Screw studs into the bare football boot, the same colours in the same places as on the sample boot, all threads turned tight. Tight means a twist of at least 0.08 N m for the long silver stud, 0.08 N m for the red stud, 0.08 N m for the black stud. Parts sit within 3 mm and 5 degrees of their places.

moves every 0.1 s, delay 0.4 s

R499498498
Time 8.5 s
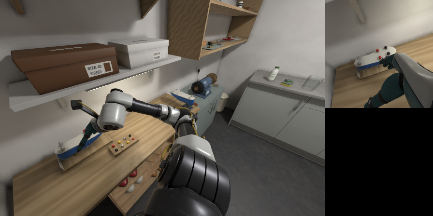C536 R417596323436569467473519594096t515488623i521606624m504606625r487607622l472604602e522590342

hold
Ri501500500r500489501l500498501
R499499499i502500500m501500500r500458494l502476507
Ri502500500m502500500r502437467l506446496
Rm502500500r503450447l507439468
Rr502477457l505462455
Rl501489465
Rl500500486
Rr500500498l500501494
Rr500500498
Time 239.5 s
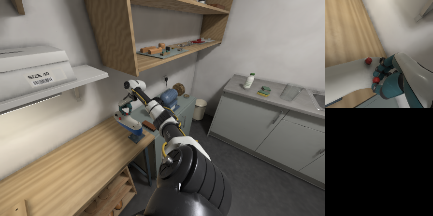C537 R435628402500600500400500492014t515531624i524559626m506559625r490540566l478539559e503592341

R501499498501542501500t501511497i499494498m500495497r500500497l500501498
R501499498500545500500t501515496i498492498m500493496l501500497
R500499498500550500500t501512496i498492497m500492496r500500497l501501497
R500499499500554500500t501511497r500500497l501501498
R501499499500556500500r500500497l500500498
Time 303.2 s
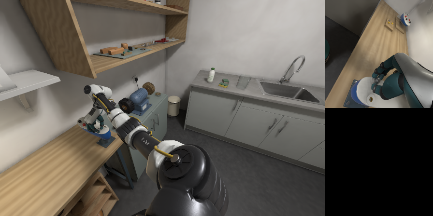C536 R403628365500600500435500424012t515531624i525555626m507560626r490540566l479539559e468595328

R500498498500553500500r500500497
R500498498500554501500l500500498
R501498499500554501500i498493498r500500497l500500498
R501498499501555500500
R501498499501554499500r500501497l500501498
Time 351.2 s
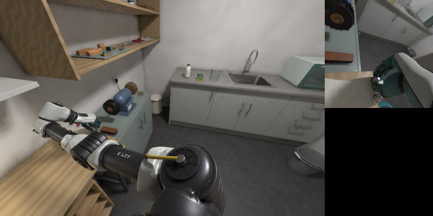C536 R394628367501600501574499567011t516533624i524559625m506558625r490543556l478541551e440585302

R501498499500496500500t500496500i500504500m500504500
R501498498500489500500i500504500m500504500
R501498498500478500500i500502500
R501499498500470500500i500501500m500503500r500498503l500499501
R501498498500464500500r500498506l501498505
R501498498500456500500i500501500r500498506l501499504
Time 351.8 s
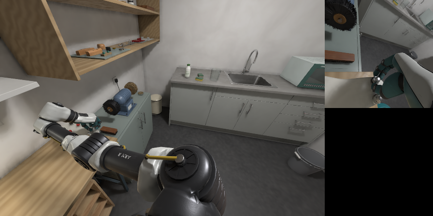C536 R394628368501600501569499573019t516530624i524564625m506562625r490543556l478541551e441589301

R501499498500449500500r500500503l501499506
R501498499500445500500t499499500r500500502
R501498499500444500500r500499503l500499504
R501498499500443501500l500500502
R501498499500444501500r500500502
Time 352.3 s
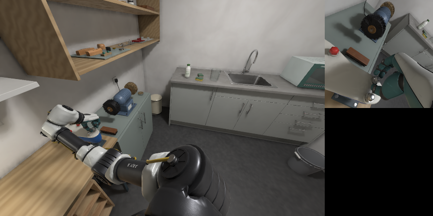C536 R394628367500600500506500600022t516529624i524565625m506565625r490540562l479540555e454609299

R500497499500444501500r500500502
R500498498499443500500r500501501
R500498498499444500500
R501498499499444500500
R501497499499445501500
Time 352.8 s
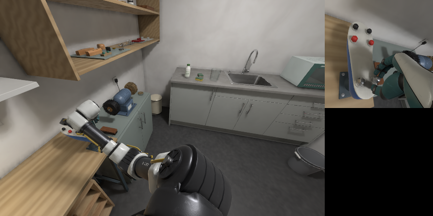C536 R394628367500600501420499560023t515528624i524565625m506565625r490540565l479539559e471616310

R500497499498448501500
R500497499499459500500
R500497499499469500500
R501497498500474500500
R502497498500476500500
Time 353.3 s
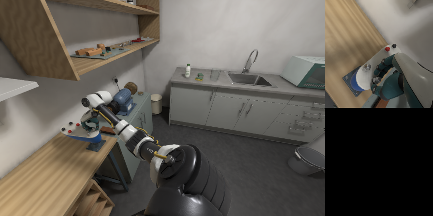C536 R394628367500600500405500468023t515528624i524565625m506565625r490540566l479539559e470602324

R502497498500481500500
hold
R501498498500497500500
hold
hold
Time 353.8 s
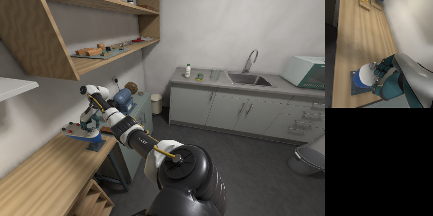C536 R394628367500600499430499429023t515528624i524565625m506565625r490540566l479539559e459585326

R502498497500502500500t500505500i500496500m500496500
R501498497500503500500
R502498498500504500500t500505500i500496500m500496500
R501497498501506500500t500499500i500496500m500496500
R501498498501514500500i500496500m500496500
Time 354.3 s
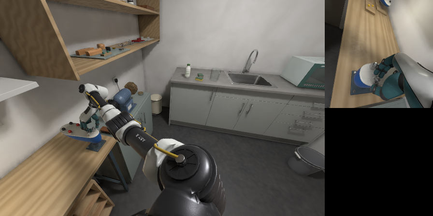C536 R394628367499600499431499427021t515529624i524565625m506565625r490540566l479539559e458583326

R501498498500523500500t500499500i500496500m500496500
R502499498500528500500m500495500
R502499498500532500500t501505499i499499499m500499499
R501499499500541500500t501510498i499497499m499497498r500500498l500500498
R501499499500549500500t502515495i499495498m499494496r500500497l501500497
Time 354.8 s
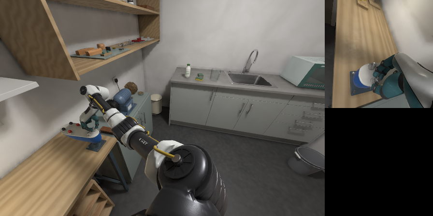C536 R394628367500600500418499442014t514530625i524558625m507559625r490540566l479539559e464593326

R500499498501554501500t501513496i499494498m499492496
R500498498501556500500i499493498m500491496r500500497l501501497
R500498499500556500500r500500497
R500498499500556500500l500500498
R501498499501556500500r500500497l500500498
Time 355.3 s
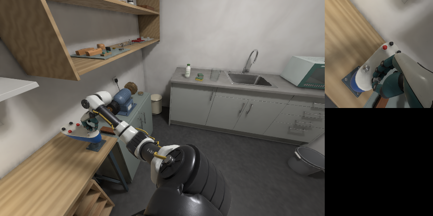C536 R394628367499600500401499514009t515534624i524557625m506559625r490540563l479539557e475611319

R501498498501557499500
R501498498500556499500i498495498r499501497l500501498
R501498498500556499500t500510497m499492497l500501498
R502498498500556499500t500512497m499491497
R502498498500553499500i499494498r500501499l500501499
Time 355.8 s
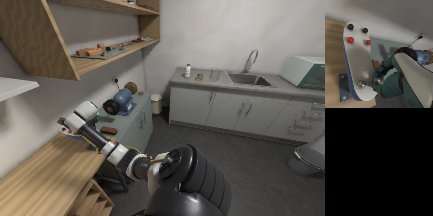C536 R394628367499600500458499591009t515534624i524556625m507559625r491540559l479540553e463616303

R502498498500544499500t500512496m499491496
R502498498500534499500r500501499
R502498498500530499500
R502498497499527499500
R502498497499517499500
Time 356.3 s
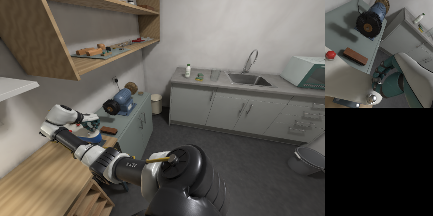C536 R394628367499600501546499589009t515534624i524557625m506559626r490542557l478542551e447600299

hold
hold
Ri499495498r500501499
R502498497499499500500t500506498i499498499m500496498r500501500
R502498497499497500500t500499500i500501500m500501500r500499500
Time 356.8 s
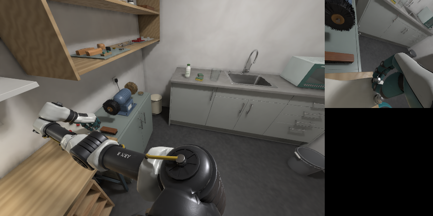C536 R394628367501600501575498566009t515533624i524556625m506558625r490542556l478542551e440584301

R502498497499496500500t500498500i500502500m500502500r500499500
R502498497499494500500t500496500i500504500m500504500
R502499498499484500500t500495500i500507500m500506500r500499502l500499502
R501499498500474500500t500496500i500507500r500499503l501498503
R502499499500468500500t500499500m500502500r500499507l501498505
R501498499500461500500i500501500l500500504
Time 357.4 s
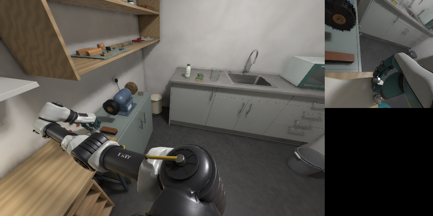C536 R394628367501600501571499570015t515531624i524560625m506561625r490542556l478542551e441587301

R501498499500452500500r500500504l500500503
R501499498500446500500r500500502
R501498499500445500500r500500502l500500502
R501498499500444500500r500500502
R500498499500444501500l500500501
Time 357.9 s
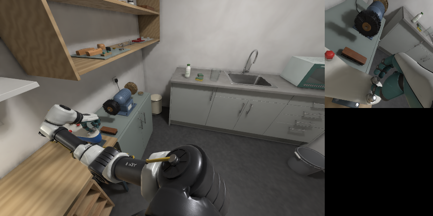C536 R394628367500600500517500598023t515528624i524566625m506565626r490540563l478540557e452607299

R500498499500443501500
R500498499500444501500l501499501
R500497499499444500500
R501497498499444500500
R501497499499444500500
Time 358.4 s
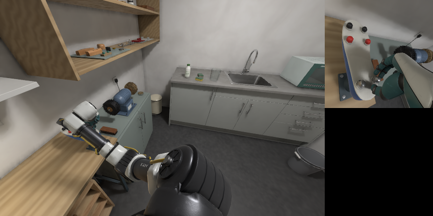C536 R394628367500600501427499569023t515528624i524565625m506565626r490540566l478540559e469616308

R501498499498445500500
R500497499498452501500
R500497498499464501500
R501497498500472500500
R501497498500475500500
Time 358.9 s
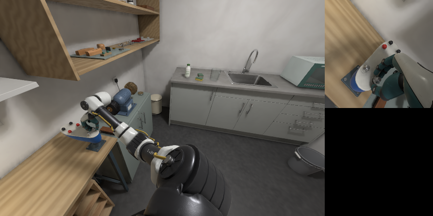C536 R394628367500600501403500478023t515528624i524565625m506565626r490540566l479539560e472605323

R501497499500477500500
R501498498500485500500
R501497497500493500500
hold
hold
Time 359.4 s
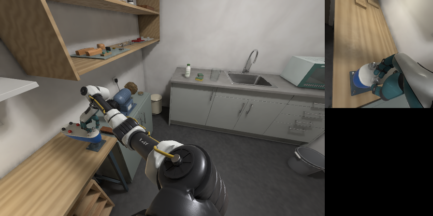C536 R394628367499600499427499431023t515528624i524565625m506565626r490540566l479539560e460587326

hold
R502498498500502500500t500504500i500496500m500495500
R501498498500503500500
R501498498500503500500t500504500i500496500m500494500
R501498498500505500500t500501500i500495500m500494499
R501499498500514500500t500499500m500494500
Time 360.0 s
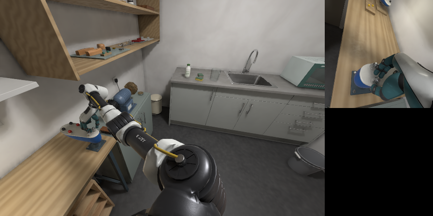C536 R394628367500600499432499427022t515528624i524565625m506565626r490540566l479539560e458584326

R501499498500524500500i500495500m500499500
R502499498500529500500i500495500
R502498499500533500500i500495500
R502499499501541500500t500504499i499499499m500496498
R501499499501549500500t501509498i498497498m500492497r500500498l500500498
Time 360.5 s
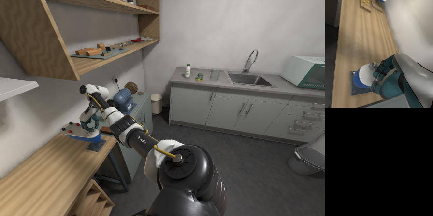C536 R394628367500600499421499438013t515530624i524558625m506558626r490540566l479539560e464593326

R501499498501554500500t501514496i498494497m500490496r500500497l500500497
R501499499500556500500
R501499499500556500500i498493498m499490496r500500497l501501497
R501498498500556500500r500500497
R501498498501556499500l501501498
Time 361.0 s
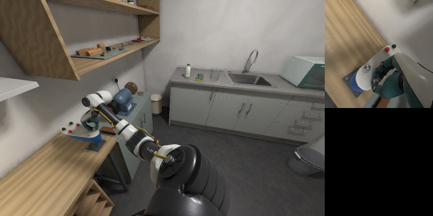C536 R394628367499600500400499504010t515533624i524556625m506559626r490540565l479539558e475611319

R501499499501557499500i498492497m500489495r500500497l500500498
R502498498500556499500
R502498498500556499500t500512497m500490496r500501497l500500498
R502499498500555499500
R502498497500553499500
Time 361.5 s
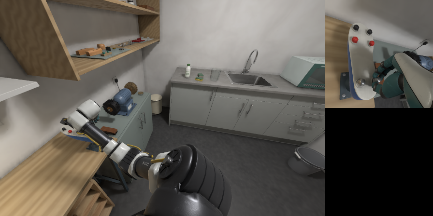C536 R394628367499600500449499586009t516534624i524556626m505558626r490540561l479540555e463615303

R502498497500544499500r499501499l500501499
R501498497500535499500
R501498497499530499500
R502498497499526499500t499513496i499493497r500501499l500501499
R502498497499517500500
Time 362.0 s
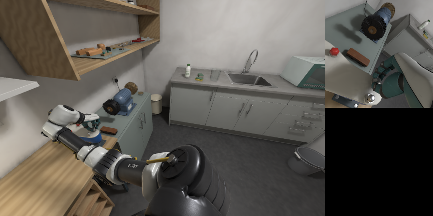C536 R394628368499600501540499592009t516533624i524556626m506558626r491541557l479540552e447600299

hold
R502498497499501500500
hold
Rt499512496i498494498r500501500
R501498497499499500500t500506498i499497499m500496498
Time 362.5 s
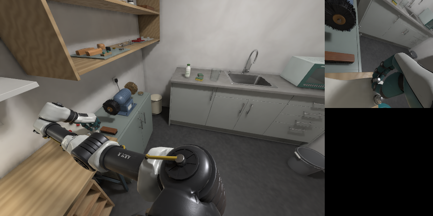C536 R394628368500600501575499567009t515533624i524555625m506558626r490542556l478542551e440585302

R502498497499498500500t500499500i500501500m500501500r500499500
R502498497499496500500t500498500i500502500m500502500r500499500
R502498497500496500500t500496500i500504500m500504500
R501499498500489500500t500494500i500508500m500508499r500499502l500499502
R501499498500478500500t500496500i500508499r500499504l500499503
R501499498499469499500t500499500i499506499m500503499l501498506
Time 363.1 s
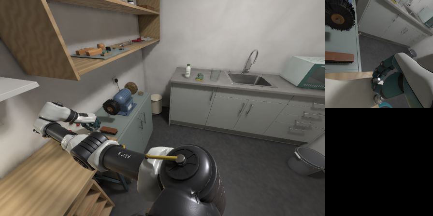C536 R394628367500600501573499568012t516532624i525557626m506559627r490542556l478542551e441586301

R501498498500464499500i499502500r500499506l500499504
R501498499500456500500i499500501m501499500l500500503
R501499499500449500500i500499501r500500504l500500502
R501498499500444500500i500499500r500500502
R501498499500444500500r500500502
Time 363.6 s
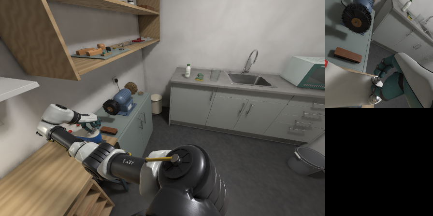C536 R394628367501600501540499591024t516527624i524567625m506566625r490541561l478540556e448601299

R501498499500444501500l500500501
R500498499500444501500
R500498498499444500500
R500498498499444500500l501499501
R500498499499443501500
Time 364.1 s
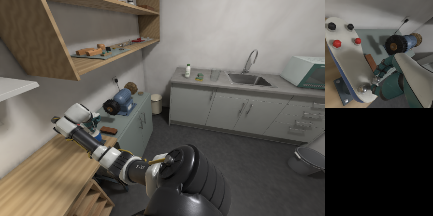C536 R394628368500600501449499586023t516528624i524565625m507566626r490540566l478540558e464616304

R501497499499443501500
R501497499499446500500
R500497499499449500500
R500497498498458501500
R501497498499469501500
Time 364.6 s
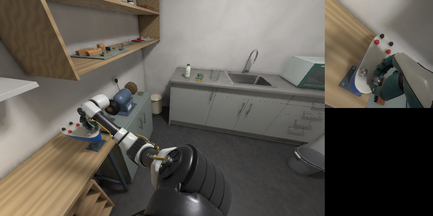C536 R394628367500600501400500504023t515528624i524565625m507566626r490540566l479539559e474610320

R501497499500475500500
R501497499500476500500
R501497498500481500500
R501498497500490500500
hold
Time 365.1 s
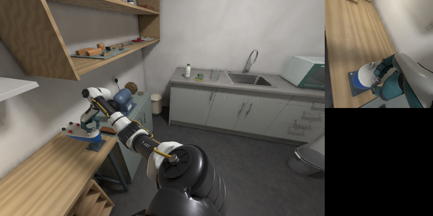C536 R394628367499600500420499440023t515528624i524565625m507566626r490540566l479539559e464593326

hold
R502497498
hold
hold
R501498498500501500500t500504500i500495500m500494500
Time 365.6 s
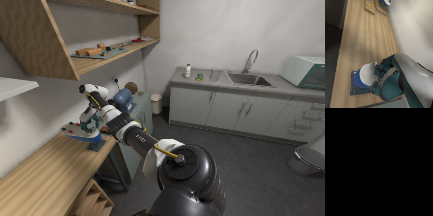C536 R394628367499600499432499427023t515528624i524565625m507566626r490540566l479539559e458583326

R501498498500502500500
R502498498500503500500t499504500i500495500m500494499
R502498498500506500500t499504500i500495500m500494499
R502499498501514500500t500504500i500495500m500499500
R501499498501523500500t500501500i500499500
R502499498500529500500t501506498i499498499m499497498r500500499l500500499
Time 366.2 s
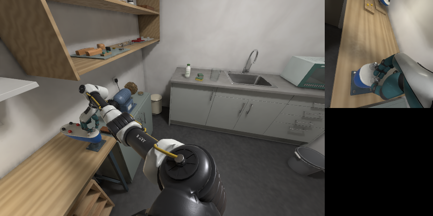C536 R394628367499600499430499428015t516531624i524561625m507561626r490540566l479539559e459585326

R501499498500533500500t502511497i499496498m499493497r500500497l500500497
R501499498500541500500t503514495i498493497m499492496
R500498498500549500500r500500497l501500497
R501498498500554500500i499493498m500491497r500500497l501501498
R500498498500555500500i499492498l501501498
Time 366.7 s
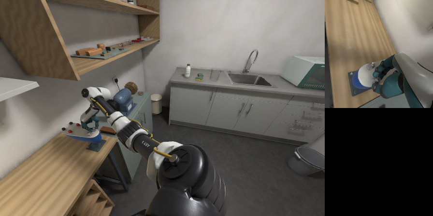C536 R394628367500600500410499456012t514533624i524559626m506560626r490540566l479539559e469601325

R500498498501556500500r500500497l500500498
R500498498501556500500r500500497l500500498
R501498498501557499500
R501498498500556499500t503513496r499501498l500501498
R501498498500557499500
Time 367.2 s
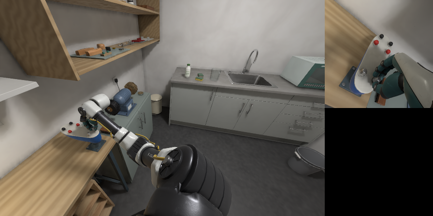C536 R394628367499600499409499542010t514534624i524558625m506559626r491540561l479540555e472615313

R501498498500556499500
R501498498500556498500r500501499l500501499
R500498498500553498500
R501498498500544499500
R501498498501535500500m499492496r500501499
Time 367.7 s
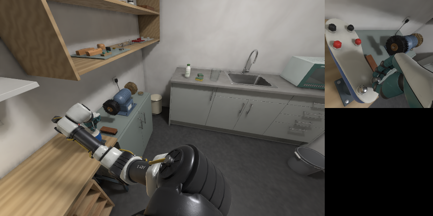C536 R394628368498600500486499599011t514533624i524558626m507559626r490541558l479541552e457612299

R501498498500530500500t503511497i498494498m499493496
R501498498500526500500t503509498i498496498m499494497r500501499
R501497498500516500500i498495498r500501499
Ri499495498
Ri499494498
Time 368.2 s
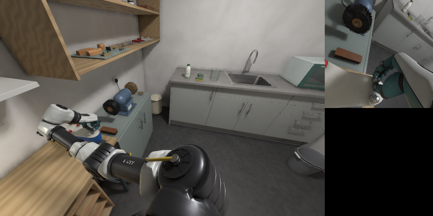C536 R394628368500600501560499580010t514533624i524558626m506558626r490542557l478542551e443592301

hold
hold
Rt501504499i500497499m500498499
R501498498500499500500t500499500i500501500m500501500
R501498498500497500500t500498500i500502500m500503500
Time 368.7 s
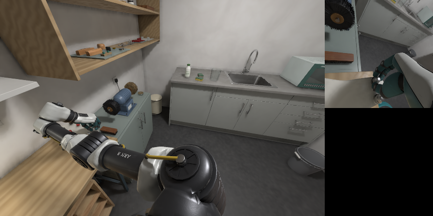C536 R394628367501600501574499567010t515533624i524559625m506558625r490543556l478542551e440585302

R501498498500496500500t500496500i500504500m500505500
R501498498500489500500t500495500i500504500m500505500
R501498499500478500500t500498500m500503500
R502499498500470500500t500499500i500503500m500503500r500498503l501498502
R502498499500464500500i500501500r500498506l500498505
R501498499500456500500r500499505l501498505
R501498499500448500500r500500503l500499503
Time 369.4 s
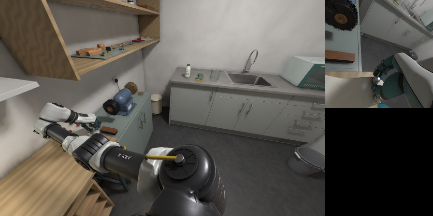C536 R394628367501600501566499575020t515528624i524564626m506563625r490543556l478542551e443593300

R501499498500444500500m501500500r500500502l500500502
R501498499500445501500r500500502l500500502
R500498499500444501500r500500502
R500498499500443500500r500500502l500500502
R500498498500444500500r500500502
